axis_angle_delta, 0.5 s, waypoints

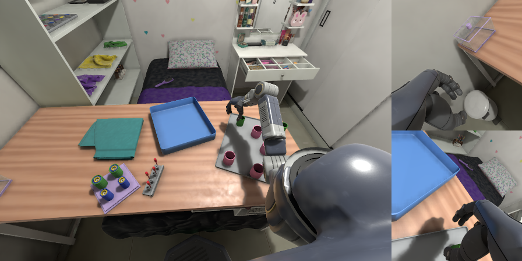R 550 -482 106, -1 1 -100, 100 10 -1, 51, tips 15 14 125, 24 80 125, 6 80 125, -10 40 66, -22 39 60. L 342 494 166, 0 0 -100, -61 -80 0, 29, tips 14 -25 124, 24 -69 125, 6 -69 125, -10 -40 66, -21 -39 60. Base. Head -26 49. Camera 103 -35 664, 59 -29 -75, -44 -90 0

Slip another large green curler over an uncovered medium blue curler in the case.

right position: 0.2 -6.7 -1.9; rotation: -0.09 -0.07 -0.99 5.6; gripper: 5.1; thumb: 0.0 0.0 0.0; index: 0.0 0.0 0.0; ring: 0.0 0.0 0.0; little: 0.0 0.0 0.0
left position: 0.0 0.0 0.0; gripper: 2.9; thumb: 0.0 0.0 0.0; middle: 0.0 0.0 0.0; ring: 0.0 0.0 0.0; little: 0.0 0.0 0.0
base: 0.0 0.0 0.0
